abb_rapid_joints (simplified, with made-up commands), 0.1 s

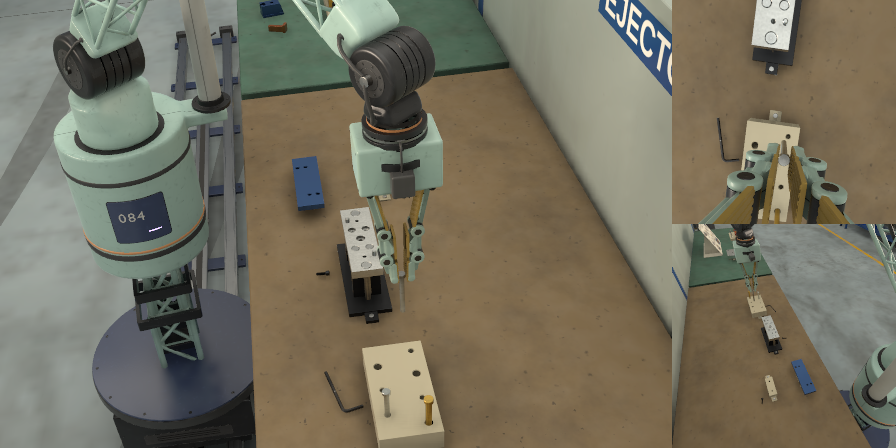R joints -30 37 90 -1 52 39, 752 419 1083, 3 0 -100, 14 99 1, 11. Torso joints 145. Base. Camera 1678 143 1944, -77 15 -62, 25 97 -7
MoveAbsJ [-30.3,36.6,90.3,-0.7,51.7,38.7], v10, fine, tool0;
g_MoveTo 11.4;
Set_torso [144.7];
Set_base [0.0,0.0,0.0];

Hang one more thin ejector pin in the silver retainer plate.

MoveAbsJ [-32.3,33.6,96.4,-0.2,49.9,40.3], v400, fine, tool0;
g_MoveTo 6.7;
Set_base [0.2,-0.1,0.0];
